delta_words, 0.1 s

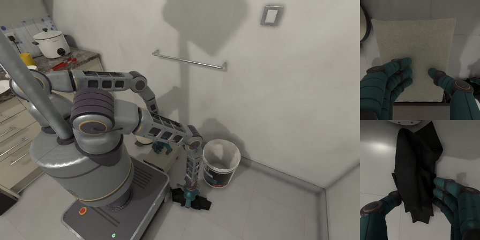R 41 1464 562, 0 100 0, 34 0 94, 84, tips 0 -58 232, 37 55 235, 0 55 235, -37 55 235. L -205 1298 939, 0 100 0, 87 0 -49, 49, tips 0 40 232, 37 -37 234, 0 -37 234, -37 -37 234. Camera 1507, -2 69 72, 100 4 0

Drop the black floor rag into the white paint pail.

R right 0 close 3t500502500i500496500m500497500r500496500 L left 1 down 5 tipaway 0 close 2t500498500i500502500m500502500r500502500
